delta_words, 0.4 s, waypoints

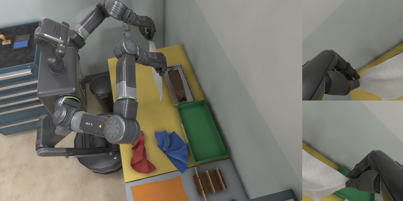R -4 709 592, 14 99 3, 96 -15 22, 0, tips 15 40 126, 21 53 126, 3 49 127, -12 47 122, -28 49 109. L -50 710 813, 14 99 4, -96 14 -23, 0, tips 15 -40 125, 22 -52 126, 4 -51 125, -12 -47 121, -27 -48 110. Base. Camera 1037, -5 86 52, 100 6 0

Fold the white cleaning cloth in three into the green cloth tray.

R right 0t502523492i499489496m501494497r500501499l500500500 Lt502482493i499510496m500504498r500499500l500500500 B500500500
